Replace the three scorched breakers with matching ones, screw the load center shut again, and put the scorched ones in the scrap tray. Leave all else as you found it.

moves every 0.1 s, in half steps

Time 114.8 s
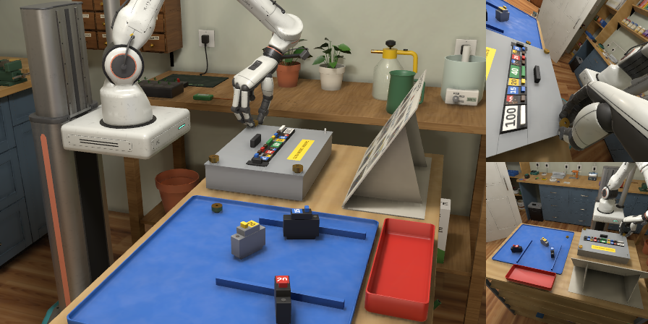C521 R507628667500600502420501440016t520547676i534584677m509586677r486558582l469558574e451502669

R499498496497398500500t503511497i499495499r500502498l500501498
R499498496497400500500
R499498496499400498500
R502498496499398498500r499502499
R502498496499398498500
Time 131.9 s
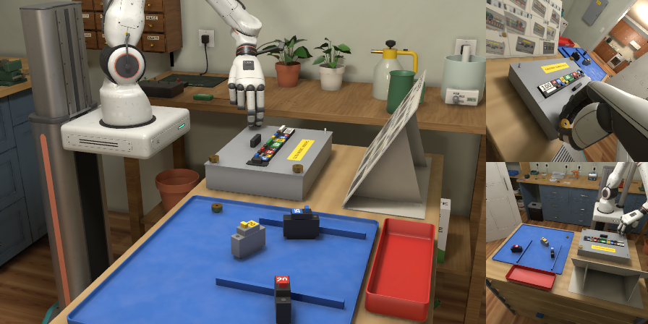C521 R507627667499600501512501401017t520545677i533582678m508584677r486558581l469559573e428494668

R500500497499462498500t500501500i500501500m500501500r500499501l500500501
R500500497499514498500t499500500i500502500m500502500
R502500496500564497500t499499500i500502500m500503500
R500500497500594500500t500499499i500503500m500503500
R500500497500604500500t501499499i500503500m500503500
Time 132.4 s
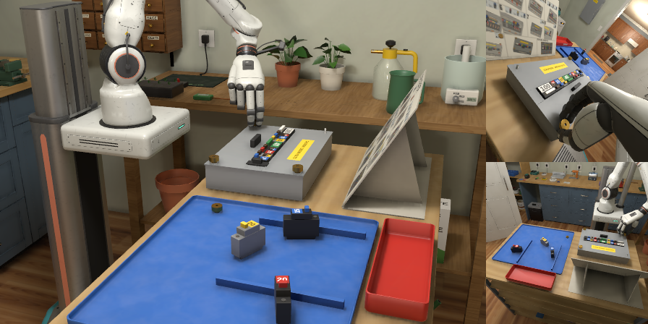C521 R508627667501600500491500400023t519542677i533585678m508587677r486557582l469559574e433495669

R499500498500602500500t502497499i500507500m500505500r500500504l500499502
R496502498501602502500t502497500r500499505l502496505
R497500500501604502500t501499500r500498505l501498504
R499500498501602502500r500500507
R497500500501602502500l500500502
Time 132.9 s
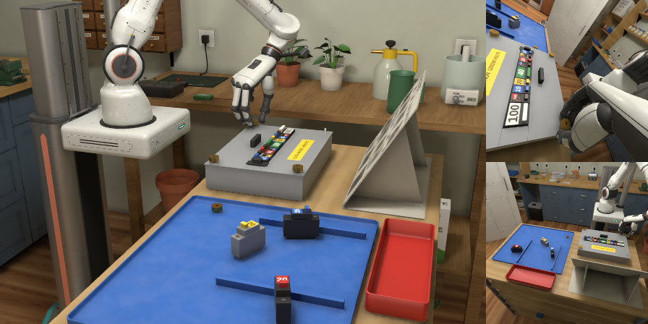C521 R508627667501600499414500449030t521540676i533592678m508592677r486556588l469556578e451502669

R497500500503604500500r500501505l500500502
R497498500503602500500l500500502
R497498500503600500500r500500502l500500502
R498498501503582500500t500505500i500496500m501496500l501499504
R497496500504550499500t500509500l501499504
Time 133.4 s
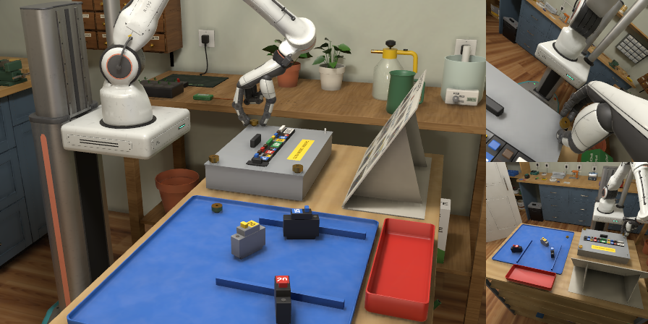C521 R508627667500600499404500529030t521541676i533592678m508592677r486557593l469556581e456504660

R497496500504522499500t500504500i500496500
Rt500503500i500496500m500501500
Rt500498500i500496500
R497498500500500500500t500501500i500500499m499499500
Rt501505498i500499499m499497499r500501498l500500498
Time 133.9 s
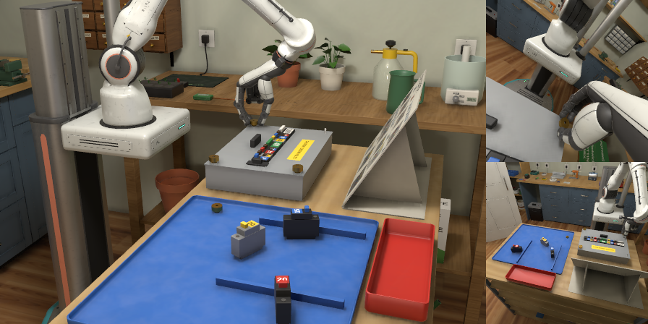C521 R507627667500600500410500543022t521545677i534587678m509590678r486557594l470555585e455504659

Rr500500496l501500496
R499498498500478500500t500504499r500500496
R499498498500436500500i499498500r500500496l501501496
R497498500500408500500m500498500r500500496l501501496
R497498500499400498500t500505499i499497499r500500496
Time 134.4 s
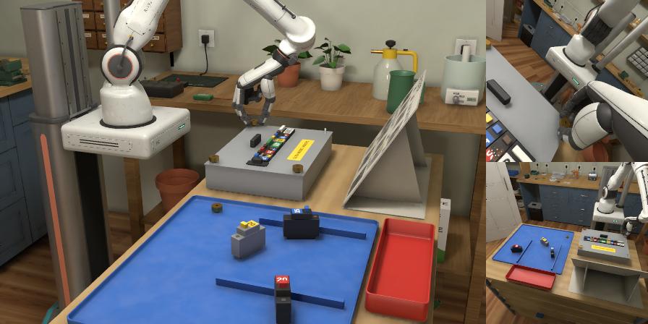C521 R508627667500600501400500504019t521547676i533587678m508588677r486557588l470556579e456504663

R499500498499398498500t500507498m500497499r500501496l500501497
R499500498497398500500t501508498i500496499r500501496l500501497
R499498498497398500500t501509498m500496499r500501496l500501497
R499498496497400500500t501510497r499501497l500501497
R499498496497400500500r499501497
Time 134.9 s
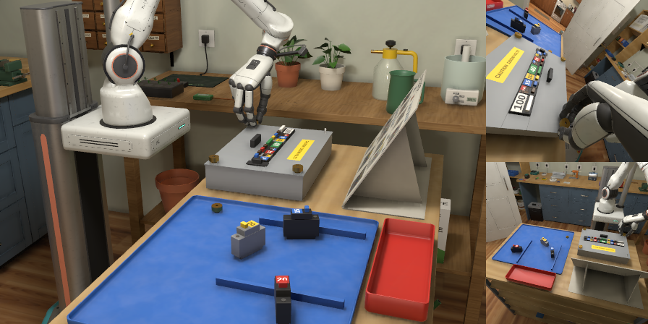C521 R508627667500600501440501420017t521547676i534585677m508587677r486558582l470558574e445499671

R499500496499400498500t502512497i499497499m501496498r499502498l500501498
R499500496499400498500l500501499
R499498496499400498500
R499500496499424498500t501507499i500499500m500498500
R499500496499464498500t499501499i501500500m499500500r500499500l500499500
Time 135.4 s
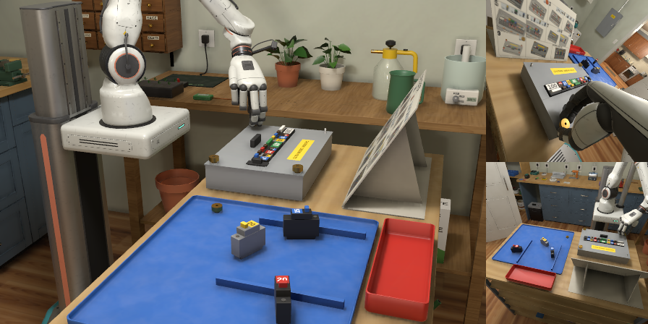C521 R507627668499600501525501403018t521545677i533584677m509586677r486559580l469559573e425493666

R499500496499514498500t499500499i500501500m499501500
R501500494500564497500t499499499i500502500m500503500
R500500497499594498500t499499500i500503500m500503500
R500500497500604500500t500499500i500504500m500503500
R499500498501604502500
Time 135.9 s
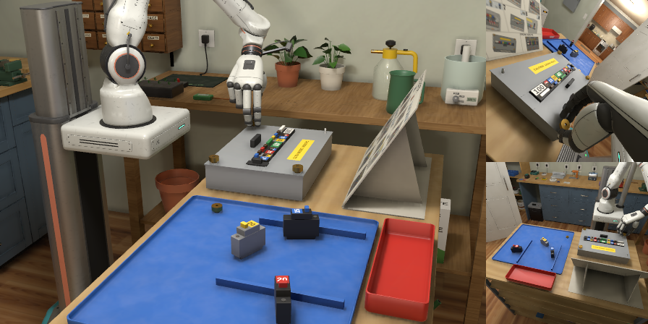C521 R508627667501600500472500404025t520542676i533587677m508589677r486558580l468558573e437496671

R499500498501604502500t501500500
R499500498501602502500i500502500r500499503l501500502
R497500500501602502500t501499500i500502501m500501501r500499505l502497504
R497500500503602500500i500502501m501502501r500499505l501498507
R497500500503602500500i500502501r500500508l501499505
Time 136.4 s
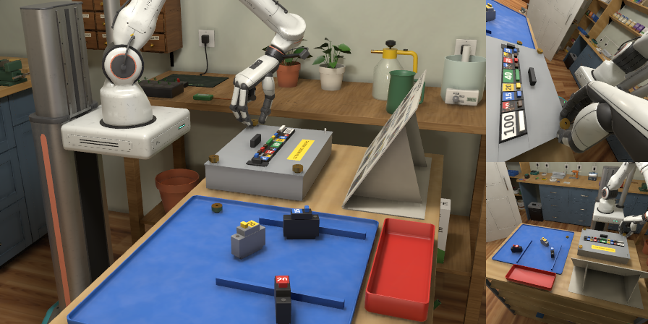C521 R508627667501600499406500466028t521541676i533591678m508591678r486557585l470556577e453503668

R497498500503602500500l500500503
R497498500503602500500r500500506l501500502
R500498500503584500500t501505500i500495500m500495500r500500504l501499505
R499496498503548500500
R497496500503520500500i500494500m500495500
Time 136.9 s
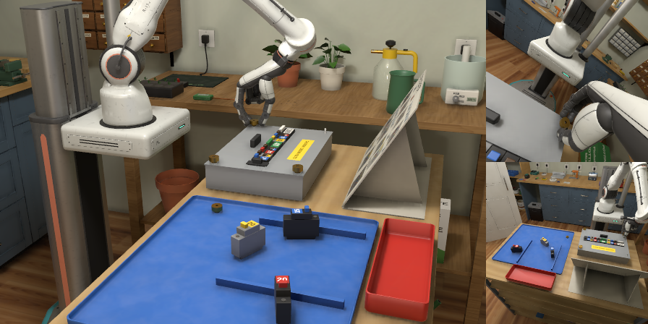C521 R508627667500600499408500539025t521543676i533589678m509589678r486557593l470555583e455504659

Rt500503501i500495500m500501500
R498498501502502499500t500501500i500499500m500499500
Rt500505498i500497498m499496498r500500498l500501498
Rt500508497i499496498m499495498r500500496l501500496
R499498498500478500500t500504499i499497499m500497499r500500496l501501496
